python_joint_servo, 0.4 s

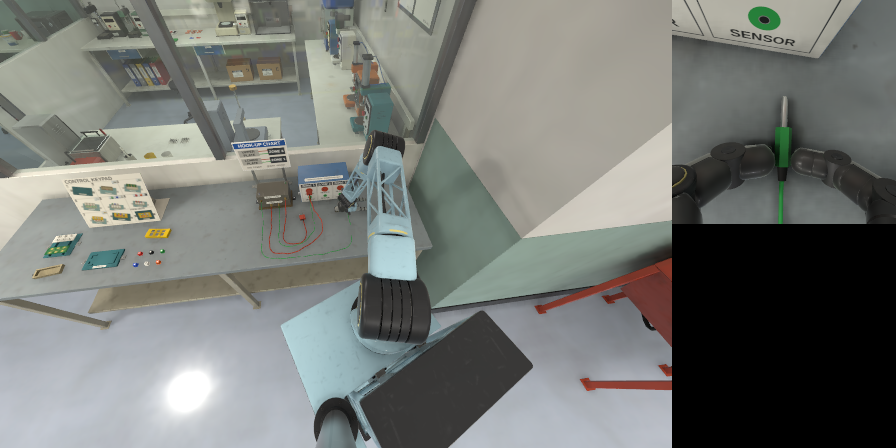R joints 35 82 14 84 41 -19 28, 773 -350 830, 40 -26 -88, -33 -93 13, 13, tips 0 -20 158, 30 124 157, 0 16 160, -30 122 160. Torso joints 829. Camera 3 167 1970, 50 -28 -82, -49 -87 0
arm.servo_j([0.618, 1.433, 0.249, 1.463, 0.710, -0.334, 0.497])
arm.gripper.move(0.013)
arm.move_thumb(0.000, -0.020, 0.158)
arm.move_index(0.030, 0.124, 0.157)
arm.move_middle(0.000, 0.016, 0.160)
arm.move_ring(-0.030, 0.122, 0.160)
torso.move(0.829)

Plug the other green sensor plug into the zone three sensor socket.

arm.gripper.move(0.000)
arm.move_thumb(0.000, -0.016, 0.158)
arm.move_index(0.030, 0.125, 0.156)
arm.move_middle(0.000, 0.009, 0.160)
arm.move_ring(-0.030, 0.125, 0.156)
